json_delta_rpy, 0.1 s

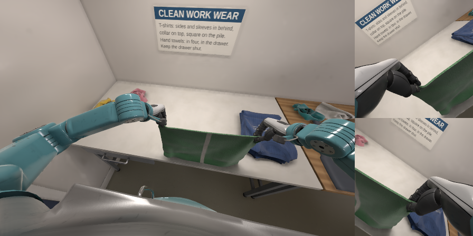R 406 -264 1106, 1 17 -99, 100 -1 1, 0, tips 16 38 124, 22 49 125, 4 49 126. L 407 133 1106, 0 -18 -98, -100 1 0, 0, tips 13 -40 124, 22 -49 125, 5 -49 125. Base. Head 10 50. Camera 100 13 1530, 63 11 -77, 18 -98 0

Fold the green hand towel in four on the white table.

{"right": {"position": {"x": 10.3, "y": 0.0, "z": -9.3}, "rotation": {"roll": 0.1, "pitch": -0.4, "yaw": 0.0}}, "left": {"position": {"x": 10.2, "y": 0.2, "z": -9.7}, "rotation": {"roll": 0.1, "pitch": -0.2, "yaw": 0.0}}}
